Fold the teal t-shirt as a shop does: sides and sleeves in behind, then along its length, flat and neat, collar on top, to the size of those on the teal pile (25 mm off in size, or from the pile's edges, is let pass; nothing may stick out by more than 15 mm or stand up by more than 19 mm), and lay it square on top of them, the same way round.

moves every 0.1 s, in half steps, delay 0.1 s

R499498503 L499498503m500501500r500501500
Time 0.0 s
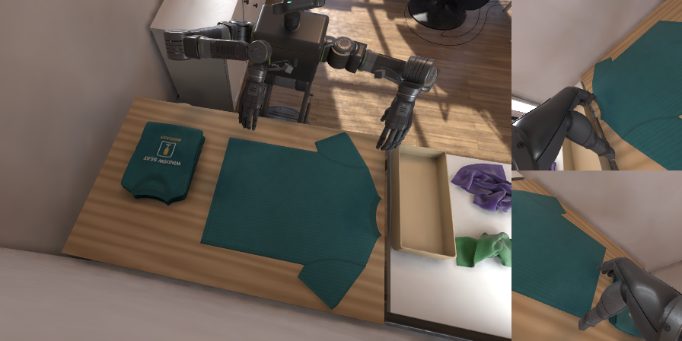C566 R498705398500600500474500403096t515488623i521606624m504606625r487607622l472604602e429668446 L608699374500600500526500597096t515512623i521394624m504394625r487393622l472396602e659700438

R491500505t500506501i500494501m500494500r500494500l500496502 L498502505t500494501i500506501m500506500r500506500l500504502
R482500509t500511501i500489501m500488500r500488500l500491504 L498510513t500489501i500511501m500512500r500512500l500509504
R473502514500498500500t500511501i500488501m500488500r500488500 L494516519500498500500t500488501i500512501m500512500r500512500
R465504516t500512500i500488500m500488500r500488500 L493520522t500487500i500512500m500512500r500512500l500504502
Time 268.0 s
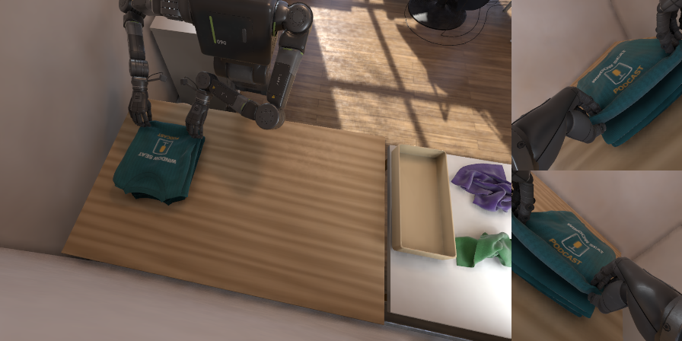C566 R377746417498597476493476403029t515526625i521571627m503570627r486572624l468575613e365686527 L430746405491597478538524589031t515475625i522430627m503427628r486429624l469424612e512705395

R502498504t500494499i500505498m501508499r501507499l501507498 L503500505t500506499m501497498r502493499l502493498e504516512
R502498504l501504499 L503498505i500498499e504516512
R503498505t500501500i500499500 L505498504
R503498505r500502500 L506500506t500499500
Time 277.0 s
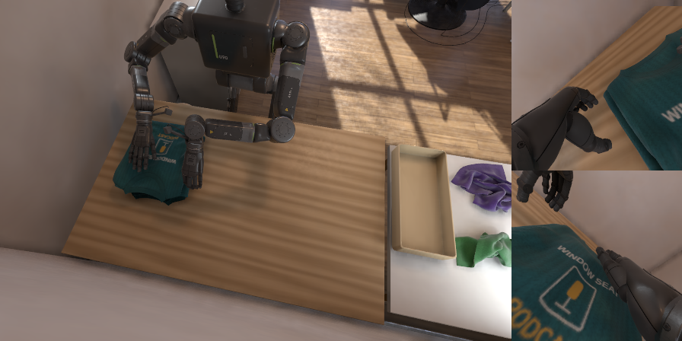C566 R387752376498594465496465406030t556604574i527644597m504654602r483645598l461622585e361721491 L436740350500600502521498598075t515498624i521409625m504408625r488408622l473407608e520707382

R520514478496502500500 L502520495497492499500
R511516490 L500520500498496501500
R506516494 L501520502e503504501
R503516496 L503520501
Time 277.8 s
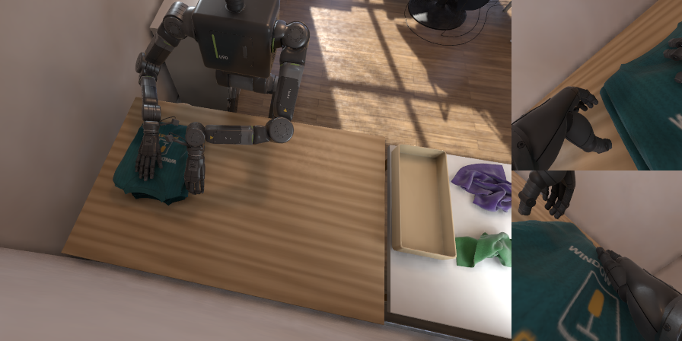C566 R391760370498593463495463407030t556604574i527644597m504654602r483645598l461622585e371732486 L436750348500600500517500599075t515498624i521409625m504408625r488408622l473407608e519710383

R501514502e519514506 L501514502
R503510501e515512503 L501512502
R503506501
hold
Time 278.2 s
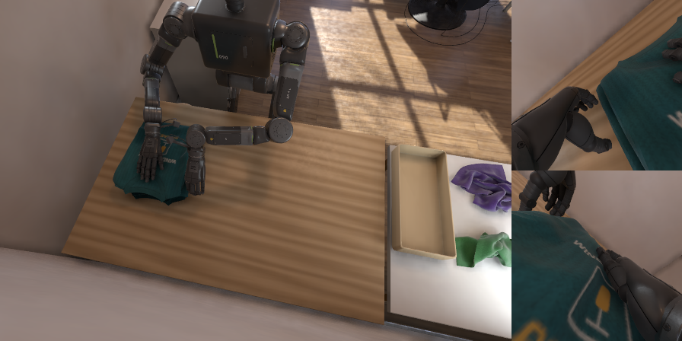C566 R391763370498593463495463407030t556604574i527644597m504654602r483645598l461622585e374734486 L436753348500600500517500599075t515498624i521409625m504408625r488408622l473407608e519711384

hold
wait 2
L498498501
R502502499 L496498502
L495498503
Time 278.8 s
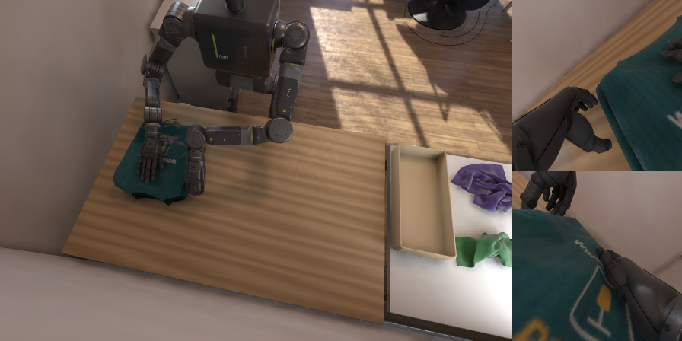C566 R391763370498593463495463407030t556604574i527644597m504654602r483645598l461622585e374734486 L435752348500600500517500599075t515498624i521409625m504408625r488408622l473407608e519711384

R503502501t499500501e510508502 L492498502
R507500501e516512501 L490498503
R509500500e516512501 L490498503
R508498498t501499500e517512498 L490496503
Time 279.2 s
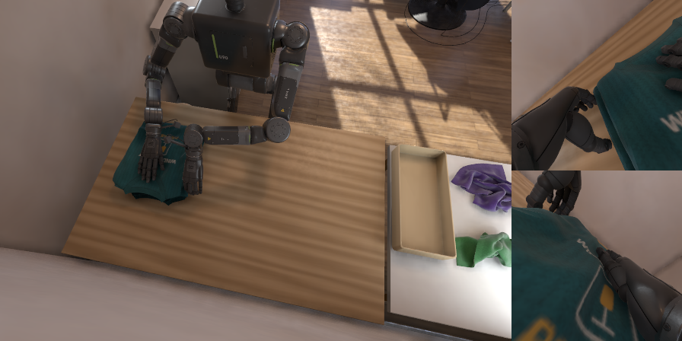C566 R392764370498593463495463407030t555604575i527644597m504654602r483645598l460623585e377737486 L433752349500600500517500599075t515498624i521409625m504408625r488408622l473407608e516711385

R510498497e519512497 L490496503
R512498496t501499500e521514498 L490498503
R511498499e521514498 L490498503
R509500500e517512498 L495498503
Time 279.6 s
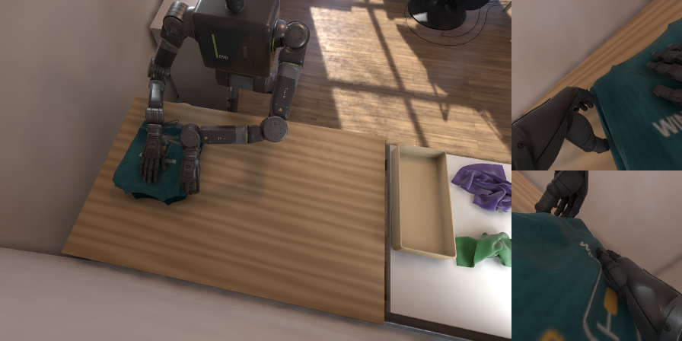C566 R393764369498593463495463407030t556603575i527644597m504654602r483645598l460623585e380739486 L431752349500600500517500599075t515498624i521409625m504408625r488408622l473407608e514711385

R506498499e512508498 L495498503
Rt500501500e508504498
Li502500501
R502498499
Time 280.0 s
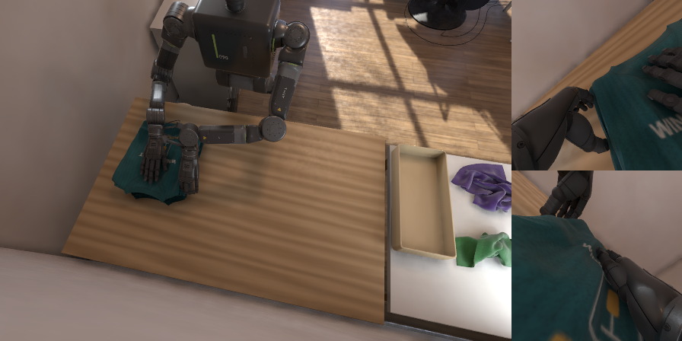C566 R394764369498593463495463407030t556604575i527644597m504654602r483645598l460623585e383741485 L430752349500600500516500599075t515498624i520408625m504408625r488408622l473407608e513710385

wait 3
Li502501500
hold
Rt500500499
R503498501
Li501502500
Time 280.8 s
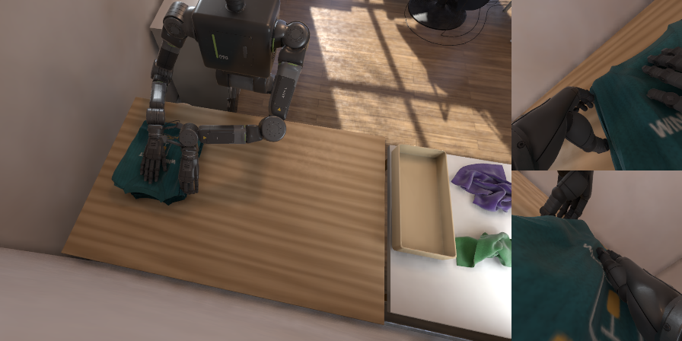C566 R394764369498593463495463407030t555604574i527644597m504654602r483645598l460623585e383741485 L430752349500600500516500599075t515498624i521407626m504408625r488408622l473407608e513710385

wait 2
L499496503i501502500
L499492503
Rt500500501 L495488503
L493488504
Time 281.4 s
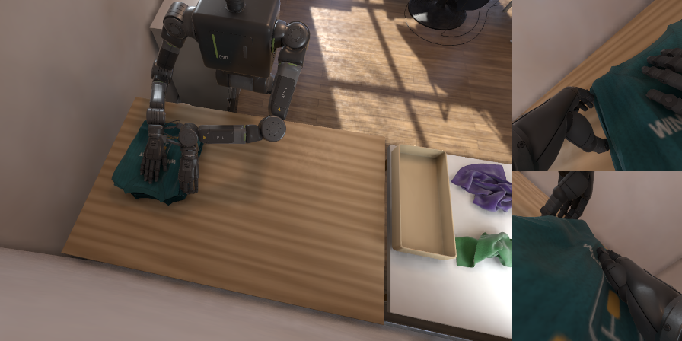C566 R394764369498593463495463407030t555604574i527644597m504654602r483645598l460623585e383741485 L429752349500600500516500599075t515498624i521409625m504408625r488408622l473407608e512710385

L492490502
L490490503
L490492503
L490494503i500499500e489488497
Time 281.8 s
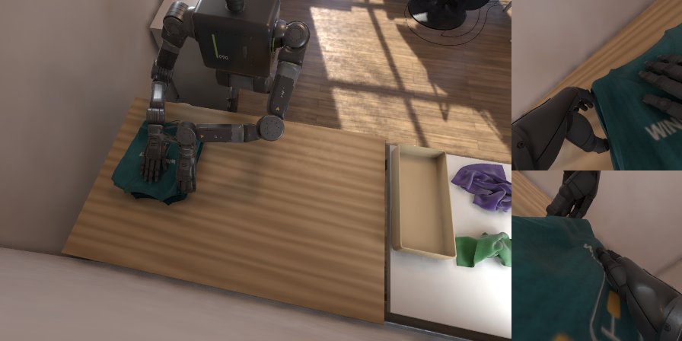C566 R394764369498593463495463407030t555604575i527644597m504654602r483645598l460623585e383741485 L427750350500600500516500599074t515498624i522410625m504408625r488408622l473407608e510709385

L492496502i499499500e492484493
Le494484494
L500498500
hold
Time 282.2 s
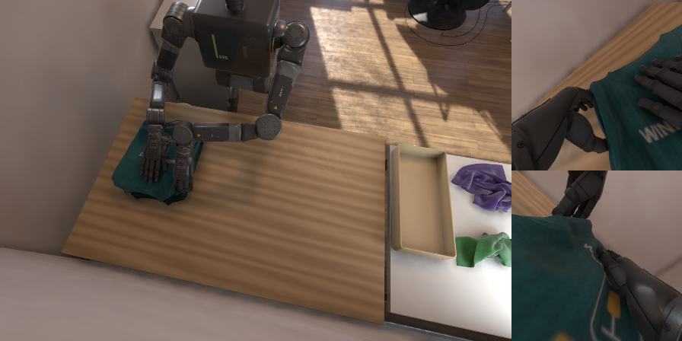C566 R394764369498593463495463407030t555604575i527644597m504654602r483645598l460623585e383741485 L425749350500600500517500599075t515498624i521409625m504408625r488408622l473407608e509707384

hold
hold
L505494502
L509488500
L515482499
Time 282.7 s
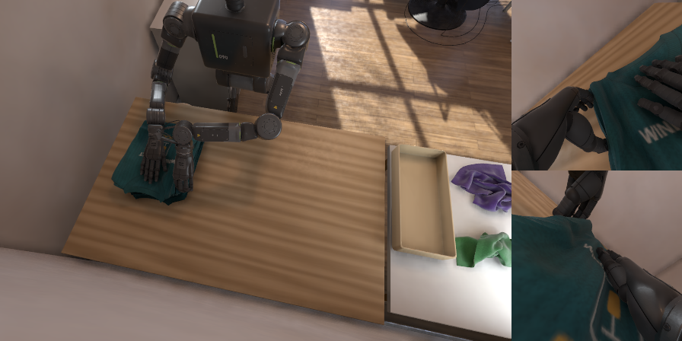C566 R394764369498593463495463407030t555604575i527644597m504654602r483645598l460623585e383740485 L425749350500600500517500599075t515498624i521409625m504408625r488408622l473407608e509706384

Rt501500500 L520474496
L525468496
L528466497
L526468498e519484485
